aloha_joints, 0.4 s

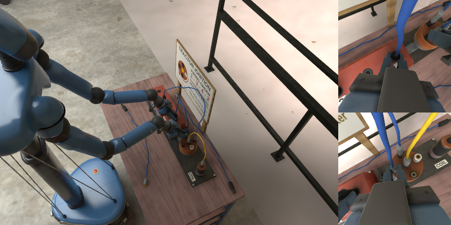R joints -8 18 79 -23 -57 34, 684 -206 950, 67 -24 -70, -35 -94 -1, 16. L joints -20 31 60 17 -54 -26, 689 -59 949, 49 -42 -76, -65 -76 0, 21. Torso joints 776. Base. Camera 226 -910 2319, 26 53 -81, 90 -43 1
[-0.344, 0.542, 1.045, 0.291, -0.944, -0.459, 0.22, -0.137, 0.307, 1.377, -0.406, -0.998, 0.601, 0.17, 0.776, 0.000, 0.000, 0.000]

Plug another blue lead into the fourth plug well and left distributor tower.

[-0.347, 0.582, 0.911, 0.293, -0.883, -0.477, 0.00, -0.134, 0.323, 1.352, -0.399, -0.996, 0.598, 0.00, 0.774, 0.000, 0.000, 0.000]
